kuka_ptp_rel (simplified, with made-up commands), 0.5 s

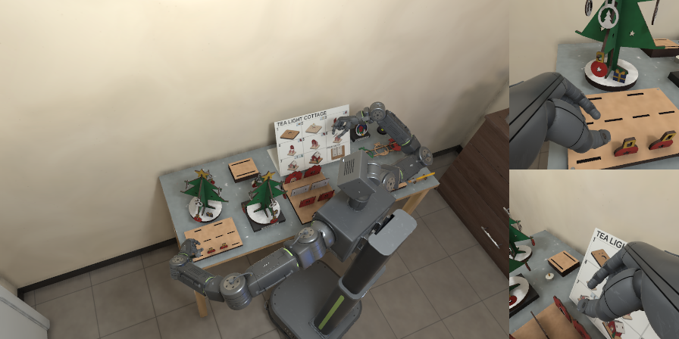R joints -30 71 60 126 111 -73 34, 370 -312 1141, -6 64 -77, 100 9 0, 8, tips 12 25 105, 13 54 106, 5 37 62, -8 34 55, -18 33 50. L joints 56 83 -85 74 158 -54 -45, 443 440 894, -14 -65 -74, -98 21 0, 8, tips 12 -25 105, 13 -54 105, 6 -37 62, -8 -33 55, -18 -33 50. Torso joints 729. Base. Camera -186 810 2436, 41 -43 -80, -68 -73 5

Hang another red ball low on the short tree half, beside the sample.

R: PTP_REL {A1 -0.09, A2 -0.18, A3 -0.08, A4 0.13, A5 -0.14, A6 0.08, A7 -0.08}
L: PTP_REL {A1 2.61, A2 -2.30, A3 -4.24, A4 -3.77, A5 1.08, A6 -3.70, A7 -3.93}
L: GRIP(8.3)
SET_torso({t1 1.4})
